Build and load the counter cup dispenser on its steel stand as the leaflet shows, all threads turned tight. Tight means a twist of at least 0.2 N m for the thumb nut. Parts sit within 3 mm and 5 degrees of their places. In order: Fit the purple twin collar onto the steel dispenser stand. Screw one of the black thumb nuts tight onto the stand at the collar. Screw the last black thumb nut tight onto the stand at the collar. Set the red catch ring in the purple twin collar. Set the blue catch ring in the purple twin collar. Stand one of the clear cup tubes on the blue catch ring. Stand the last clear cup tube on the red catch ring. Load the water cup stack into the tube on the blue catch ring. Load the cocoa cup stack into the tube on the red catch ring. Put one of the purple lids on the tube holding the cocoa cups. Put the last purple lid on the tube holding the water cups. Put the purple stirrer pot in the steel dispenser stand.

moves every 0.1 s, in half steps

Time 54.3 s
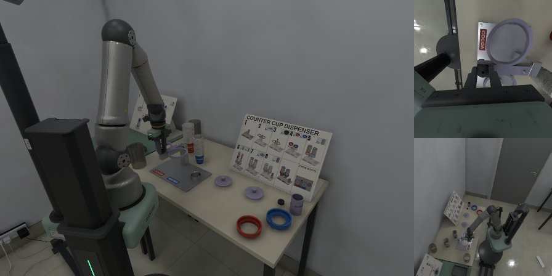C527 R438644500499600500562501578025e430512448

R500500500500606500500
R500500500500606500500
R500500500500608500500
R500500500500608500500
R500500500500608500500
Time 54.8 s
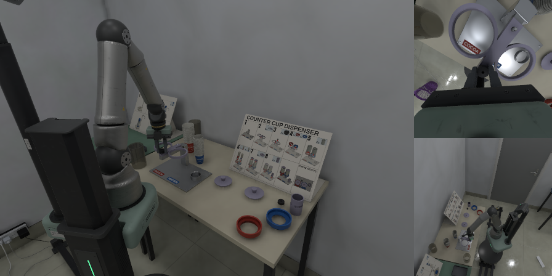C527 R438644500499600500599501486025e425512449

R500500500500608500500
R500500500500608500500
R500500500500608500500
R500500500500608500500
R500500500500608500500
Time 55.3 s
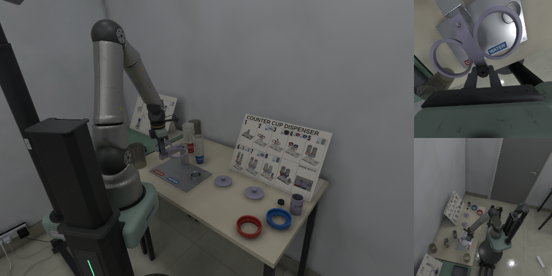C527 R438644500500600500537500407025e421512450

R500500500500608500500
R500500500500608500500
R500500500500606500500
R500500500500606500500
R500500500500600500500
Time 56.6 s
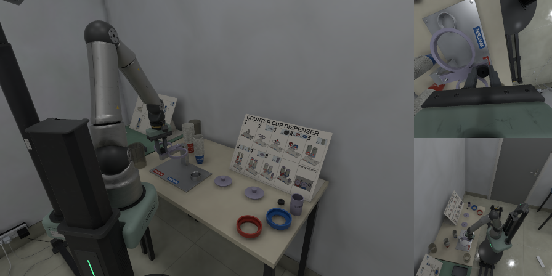C527 R438644500500600500419500441025e415512452

R499500498500500500513
hold
R500500500
hold
R500500500500476500500
R500500500500430500500
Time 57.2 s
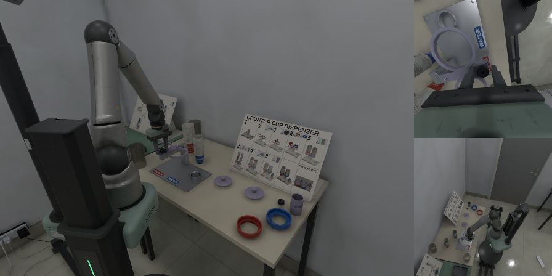C527 R438644500500600500424500435038e416512451

R500500500500402500500
R500500500500394500500
R500500500500392500500
R500500500500392500500
R500500500500392500500
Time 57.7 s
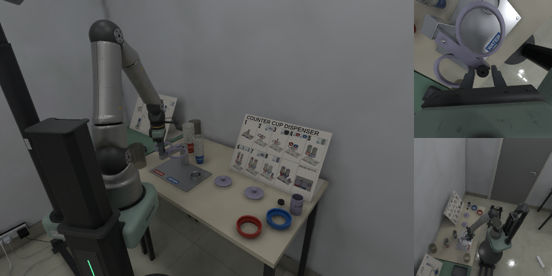C527 R438644500500600500514500401038e420512450

R500500500500392500500
R500500500500392500500
R500500500500394500500
R500500500500394500500
R500500500500392500500
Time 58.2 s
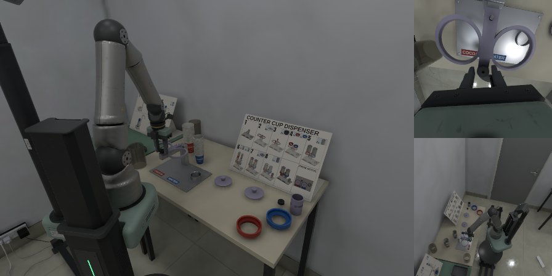C527 R438644500500600501593500463038e424512449

R500500500500392500500
R500500500500392500500
R500500500500392500500
R500500500500392500500
R500500500500392500500
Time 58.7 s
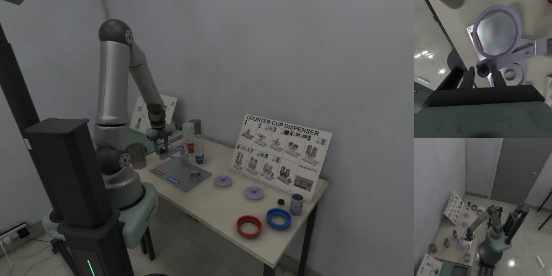C527 R438644500499600500578501562038e429512448

R500500500500394500500
R500500500500394500500
R500500500500392500500
R500500500500392500500
R500500500500392500500
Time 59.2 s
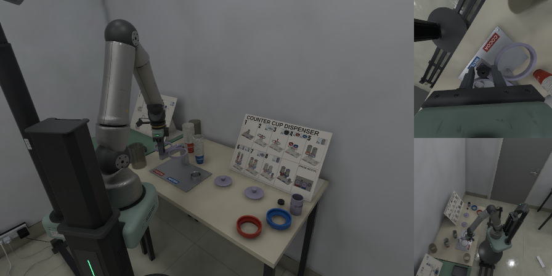C527 R438644500500600499486501599038e433513447

R500500500502392499500
R500500500502394499500
R500500500500418500500
R500500500498462501500
hold
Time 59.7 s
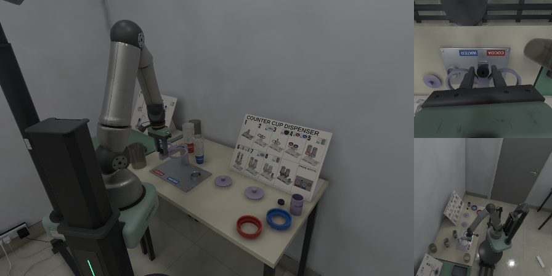C527 R438644500500600499419501559038e437513446

hold
R500500500500500500462
hold
hold
hold
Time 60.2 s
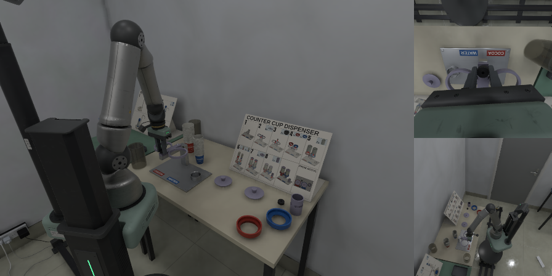C527 R438644500500600499419501559025e437513446

R500500500502508499500
R500500500502548499500
R500502500500588500500
R500500500501604502500
R500500500501608502500
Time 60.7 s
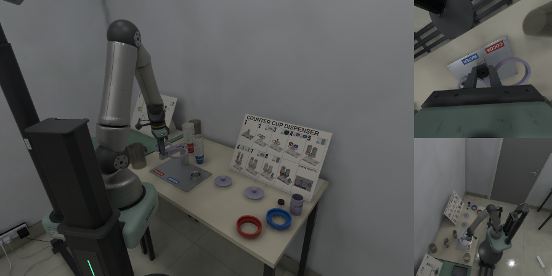C527 R438644500500600500463500593025e434513447

R500500500500608500500
R500500500500608500500
R500502500500608500500
R500502500500608500500
R501500497500606500500
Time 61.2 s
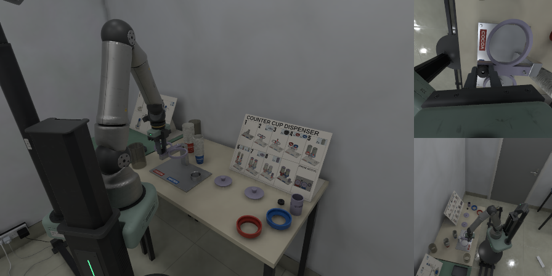C527 R438644500499600500563500578025e429512448

R499500498500606500500
R499500498500608500500
R499500498500608500500
R499502498500608500500
R499502498500608500500
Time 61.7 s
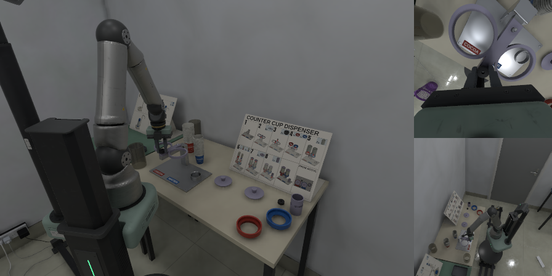C527 R438644500500600501599500485025e425512449

R499502498500608500500
R499500498500606500500
R497500499500606500500
R497502499498608501500
R497502499498608501500
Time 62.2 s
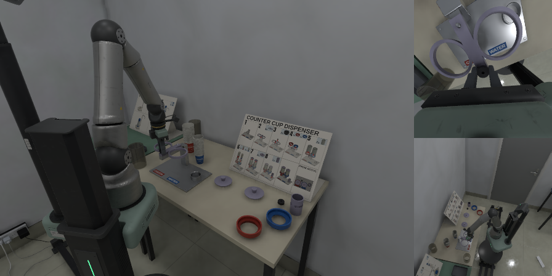C527 R438644500500600501537500407025e421512450

R497502499500608500500
R497502499500608500500
R497500499500608500500
R497500499500606500500
R498500501500602500500
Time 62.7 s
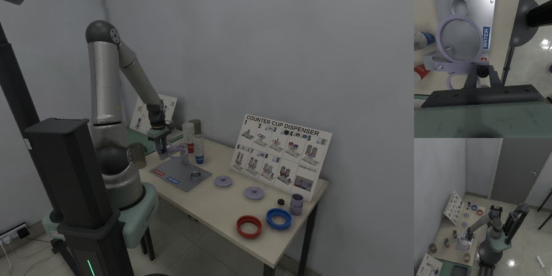C527 R438644500501600500438501421025e416512451

R498500501500578500500
R498500501500550500500
R498500501500540500500
R498500501500538500500
R498500501500538500500
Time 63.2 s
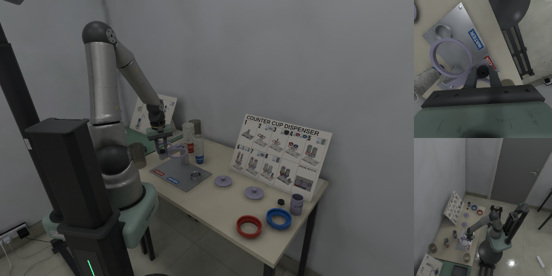C527 R438644500501600500407501464025e413513452

R498502501500538500500
R498502501500538500500
R498502501500536500500
R498500501500524500500
hold
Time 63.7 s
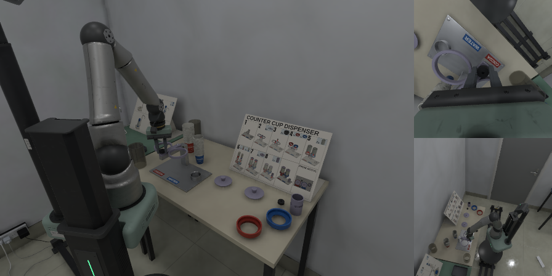C527 R438644500501600500400501494026e411513453

hold
R498500501501502502512
hold
hold
hold
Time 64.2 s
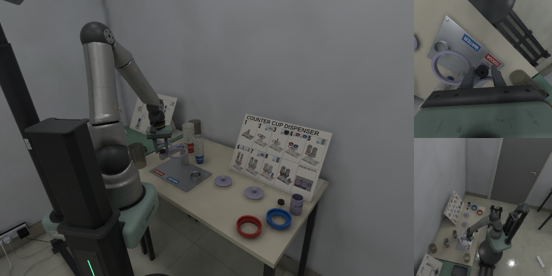C527 R438644500500600500400500495038e411513453

R502498499
R502480499
R506460498500498500500
R529448485500486500500
R559446474499472498504
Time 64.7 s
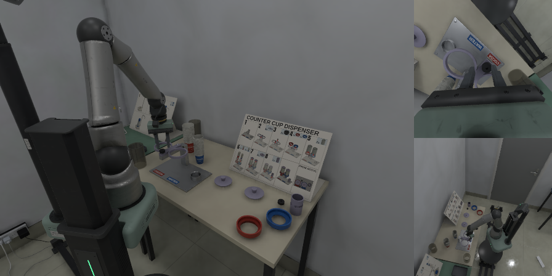C527 R443635498500600500401500487038e413510445

R588468462500464500500
R606498454500456500500
R612516451499450498500
R609524450499446498500
R609530450498440501500
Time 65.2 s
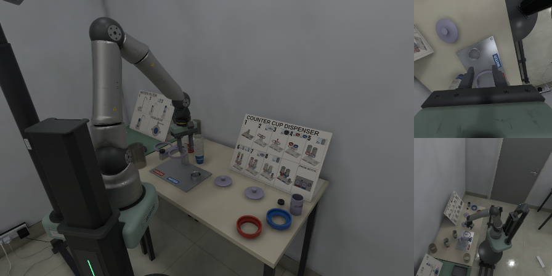C527 R472637485500600500417500444042e423511445

R610534452500436500500
R608536453499434498500
R607536451499434498500
R608538453500432500500
R607540451500430500500e598532499
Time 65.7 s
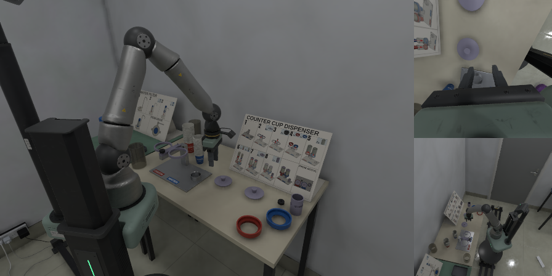C527 R502647471500600500467500406042e444518454

R606540452502430499500
R607540451502432499500
R606540452499434498500
R606540452499434498500
R606540454502438499500
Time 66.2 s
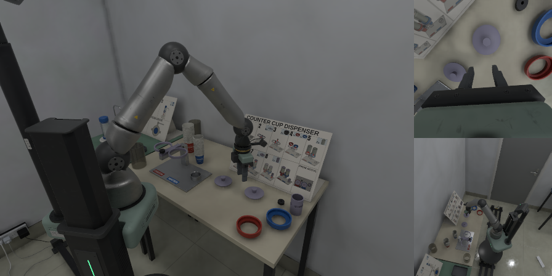C527 R532658458500600500531500405042e471530449

R606540454502442499500
R606538452499446498500
R606538452499452498500
R597534458501462497500
R584526463501470497500
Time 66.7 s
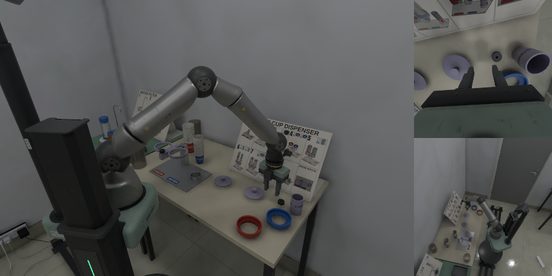C527 R560669445500600501569501428042e492548438

R561518474500478500500
R537512484500488500500
R517504493
hold
hold
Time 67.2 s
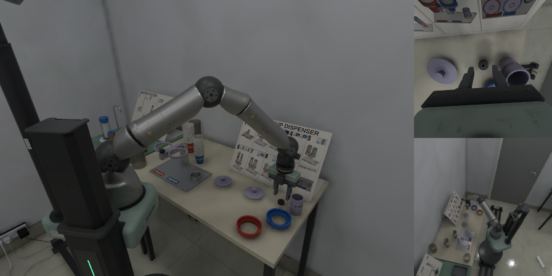C527 R568671442500600501575501434042e498556434

R500510500
R499522498
R499532498
R500534500
R500528500
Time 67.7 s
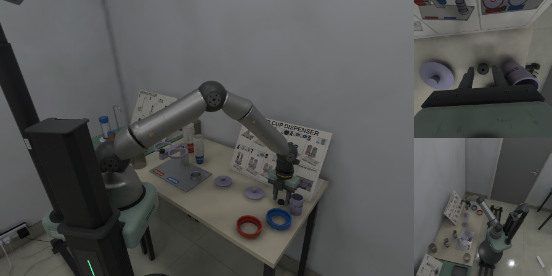C527 R568678442500600501575501434042e500559435

R500518500499500498500
R500510500
R500504500500500500460
R500500500500500500460
R500500500500500500460
hold
